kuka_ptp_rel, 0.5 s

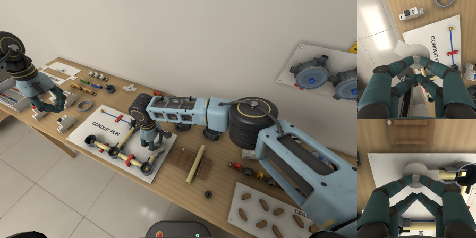R joints 76 -10 -101 60 82 -78 -83, 443 103 905, -1 -4 -100, -91 42 -1, 9, tips 19 -14 130, 19 12 130, -19 7 130, -19 -5 131. L joints 76 67 -67 82 -97 99 -29, 501 441 1069, 0 1 -100, 74 -68 -1, 7, tips 19 12 130, 19 -11 131, -19 -4 130, -19 6 130. Torso joints 783. Base. Head 0 52. Camera 129 3 1476, 61 0 -79, 0 -100 0

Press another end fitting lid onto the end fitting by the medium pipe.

R: PTP_REL {A1 2.96, A2 1.99, A3 2.30, A4 4.38, A5 1.13, A6 -3.03, A7 1.57}
R: GRIP(22.0)
R: SET_thumb({thumb_x 0.0, thumb_y -7.2, thumb_z 0.7})
R: SET_index({index_x 0.0, index_y 7.9, index_z 0.7})
R: SET_middle({middle_x 0.0, middle_y 12.0, middle_z 0.9})
R: SET_ring({ring_x 0.0, ring_y -14.0, ring_z 0.9})
L: PTP_REL {A1 -4.60, A2 0.18, A3 0.52, A4 3.23, A5 -0.84, A6 -3.47, A7 45.41}
L: GRIP(0.0)
